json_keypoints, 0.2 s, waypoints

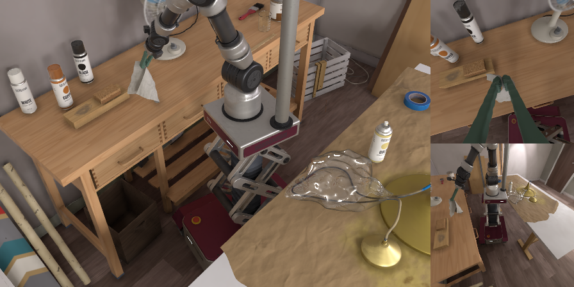R 291 -375 1074, 12 -58 -81, -98 -20 0, 1. Camera 789 1157 2111, -34 -64 -69, -87 50 -3
{"arm": {"points": [276.6, -306.1, 1170.8, 301.2, -373.0, 1073.7, 280.2, -377.3, 1073.6]}}

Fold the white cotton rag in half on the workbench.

{"arm": {"points": [240.3, -331.4, 1137.8, 265.4, -392.8, 1037.3, 245.5, -397.4, 1037.2]}}
